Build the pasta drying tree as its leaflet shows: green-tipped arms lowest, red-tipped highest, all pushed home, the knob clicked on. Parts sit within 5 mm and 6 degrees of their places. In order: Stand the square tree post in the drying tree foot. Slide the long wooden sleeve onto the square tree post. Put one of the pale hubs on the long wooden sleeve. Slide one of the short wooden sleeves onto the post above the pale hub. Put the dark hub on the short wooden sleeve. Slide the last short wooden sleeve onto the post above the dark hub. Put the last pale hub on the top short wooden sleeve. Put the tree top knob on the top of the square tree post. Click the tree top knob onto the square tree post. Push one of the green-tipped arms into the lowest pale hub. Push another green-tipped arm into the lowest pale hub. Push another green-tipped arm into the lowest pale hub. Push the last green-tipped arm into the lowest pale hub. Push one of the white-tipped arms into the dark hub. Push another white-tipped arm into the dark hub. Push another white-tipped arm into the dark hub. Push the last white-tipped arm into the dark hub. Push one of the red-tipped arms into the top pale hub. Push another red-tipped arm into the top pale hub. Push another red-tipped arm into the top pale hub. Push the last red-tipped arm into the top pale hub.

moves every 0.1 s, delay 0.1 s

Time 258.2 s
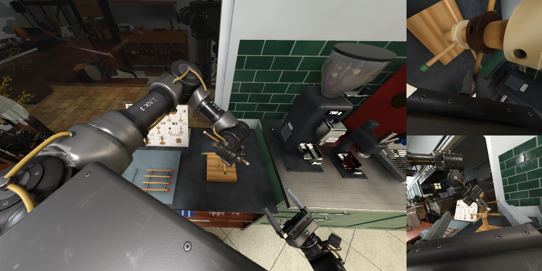C548 R560629289449476583585500553110e629609190 L537645345536581546560442555009e478553353

hold
L499500500500500500519
hold
hold
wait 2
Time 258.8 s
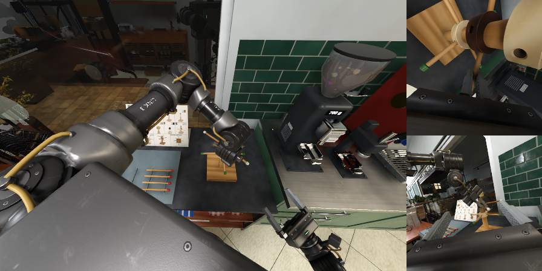C548 R560629289449476583585500553110e628609190 L537645345536581546560442556009e478553353

hold
hold
L500500500
L499498499
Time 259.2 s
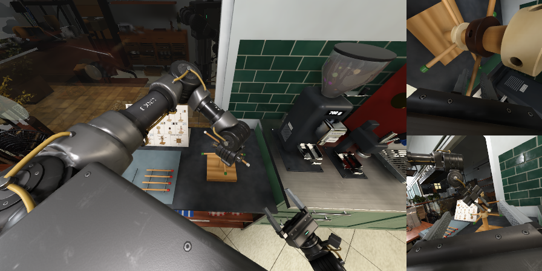C548 R560629289449476583585500553110e629609190 L537645345536581546560442556028e478553353

L498495497
L494491494
L489488490499500501500
L480490488498500501500
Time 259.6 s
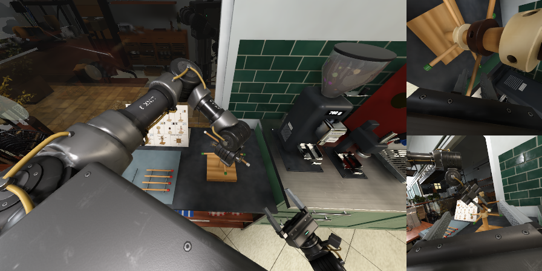C548 R560629289449476583585500553110e629609190 L536643344536581546560442556028e478552353

L471497487496501501500
L459510488494501501500
L451522489493501501500
L446530490492501501500e444528515
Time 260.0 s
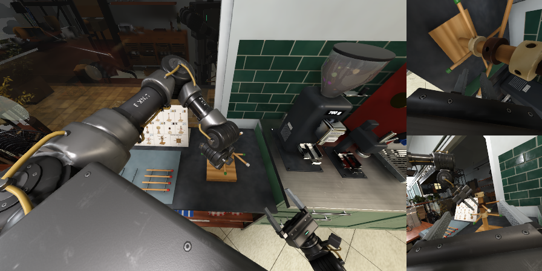C548 R559629289449476582585500553110e628609191 L521644339535585540561447559028e472551356

L444532489491501501500
L444533489490501501500
L444533488490501501500
L443533489491501501500
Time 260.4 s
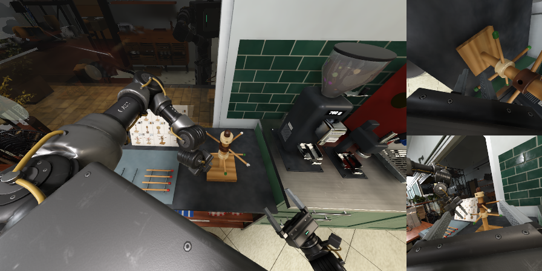C548 R560629289449476583585500553110e628609190 L498657334534590528563456564028e444564360

L443533489491501501500
L443531490491500501500e414518470
L442527491492498501500e428507468
L441522493494494503500
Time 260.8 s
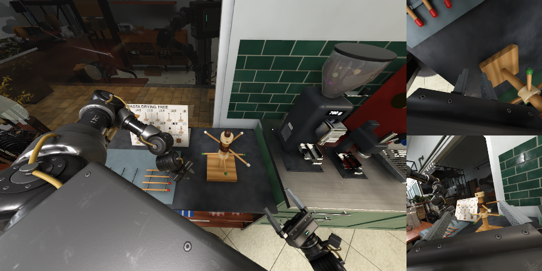C548 R560629289449476582585500553110e629609190 L474670330532593516564466569028e406576352

L439517494496490506500
L435513496498487508500
L433509497499485510500
L432506497499483511500
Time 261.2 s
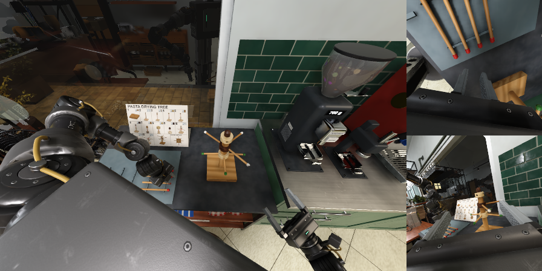C548 R560629289449476582585500553110e629609190 L448677327521597516555475580028e384575340

L431505497498483511500
L432506496498483511500
L432506496498484511500
L432506495497484512500
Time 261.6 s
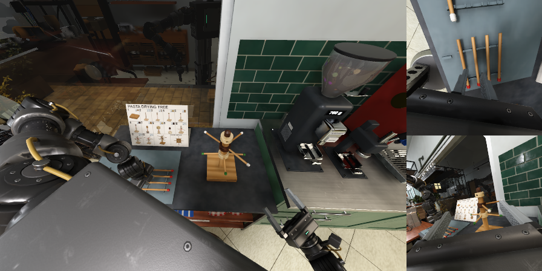C548 R560629289449476582585500553110e629609190 L419679326502599516537485592028e371569330

L433505495496484511500
L436504496496485510500
L440504496496486510500
L448505496496488508500
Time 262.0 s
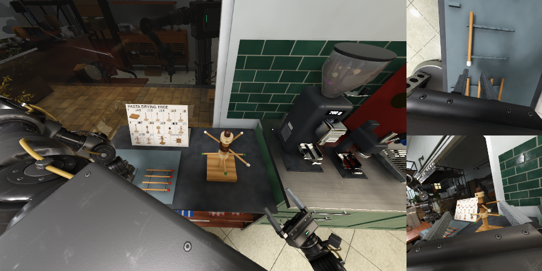C548 R560629289449476582585500553110e629609190 L392681324484598509517494598028e362564321

L459507497496491506500
L470508497497494505500
L480510498498496504500
L489510499
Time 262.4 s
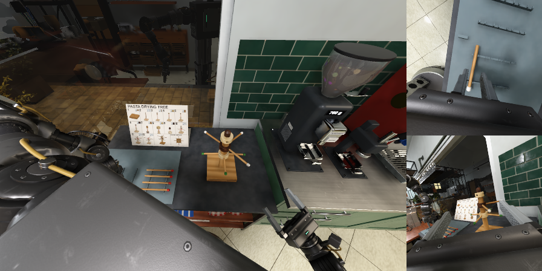C548 R560629289449476583585500553110e629609190 L376685323475597502506500600028e360562318

L496509500500499501500
L500506500
hold
hold
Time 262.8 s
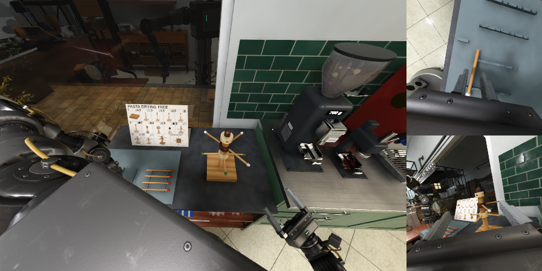C548 R560629289449476583585500553110e629609190 L374688323474596501504500600028e362565320

hold
L500505500
L501512500
L501520500
L501524500
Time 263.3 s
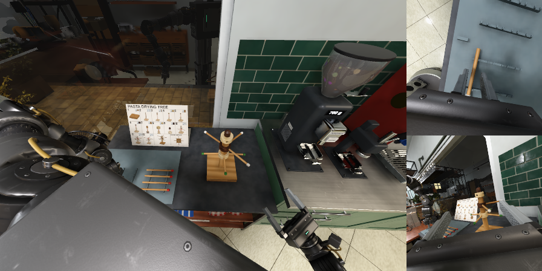C548 R560629289449476583585500553110e629609190 L374690323474596501504500600028e363566321

L501521500
L501514500500500499472
L500506499
hold
